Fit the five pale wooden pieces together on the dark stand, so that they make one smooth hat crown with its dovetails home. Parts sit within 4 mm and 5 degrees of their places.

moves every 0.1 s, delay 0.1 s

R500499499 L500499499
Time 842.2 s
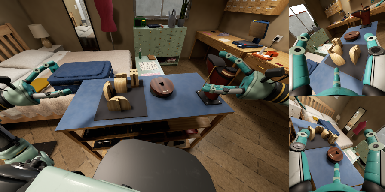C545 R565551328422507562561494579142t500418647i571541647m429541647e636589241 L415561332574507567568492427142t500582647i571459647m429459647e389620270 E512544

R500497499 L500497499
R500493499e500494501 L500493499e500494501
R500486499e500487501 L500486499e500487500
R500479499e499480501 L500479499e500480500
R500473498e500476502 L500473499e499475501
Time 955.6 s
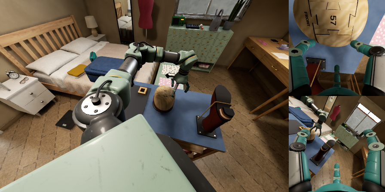C549 R615550253489507599599494511142t500418647i571541647m429541647e602587141 L558626375497600500462499593107t500548645i554460645m440466647e490556369 E558549

L499487499i501506501m501500500
Lt500504500i498506501m504502500
Lt500502500m505503499
Lm505503500
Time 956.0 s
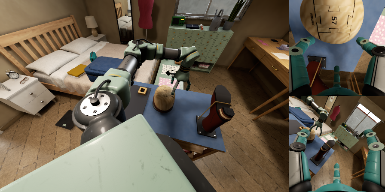C549 R615550253489507599599494511142t500418647i571541647m429541647e602587141 L558621375496600500462499593119t500564646i558465646m439464647e490554369 E558549

hold
L499497499t500506500i505498500m496498500
L495488495t500514500i512493500m488493500
L489478491501500499500t500514501i514492500m486492500
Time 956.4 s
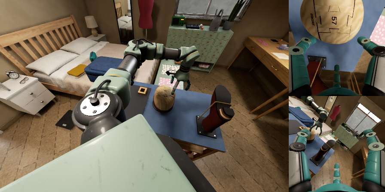C549 R615550253489507599599494511142t500418647i571541647m429541647e602587141 L558621374496600500462499593120t500568647i559466647m441466647e490554369 E558549

L474469488504500497500
L458466487508500495500t500505500m497498500
L443468489513500492500
L435472491516500490500
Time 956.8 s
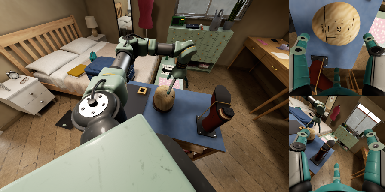C549 R614550253489507599599494511142t500418647i571541647m429541647e602587141 L548611371501600506462495592142t500581647i572459647m429459647e480550370 E558549

L434476493517500490500
L439478494515500491500
L452482495512500493500
L465487496509500495500
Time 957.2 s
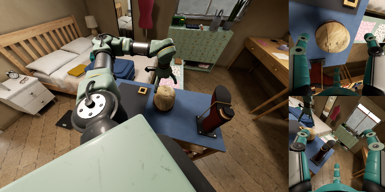C549 R615550253489507599599494511142t500418647i571541647m429541647e603587141 L527602369513596526461481590142t500582647i572459647m429459647e453549368 E558549

L481492497
L491496498
L498498499501500500500
L499499499
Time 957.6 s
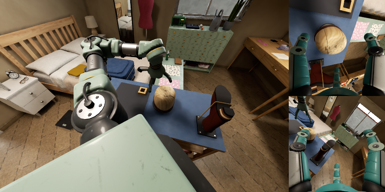C549 R615550253489507599599494511142t500418647i571541647m429541647e603587141 L520600369516593532460477589142t500582647i572459647m429459647e442550365 E558549

hold
hold
hold
hold
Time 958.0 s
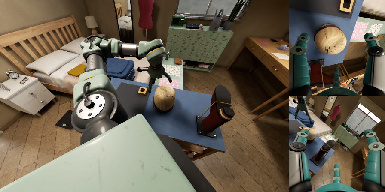C549 R615550253489507599599494511142t500418647i571541647m429541647e603587141 L520600369516593532460477589142t500582647i572459647m429459647e442550365 E558549

hold
hold
hold
hold
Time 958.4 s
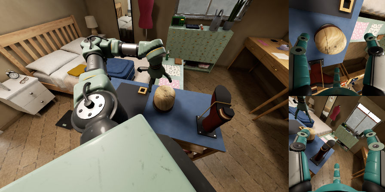C549 R615550253489507599599494511142t500418647i571541647m429541647e602587141 L520600369516593532460477589142t500582647i572459647m429459647e442550365 E558549

done
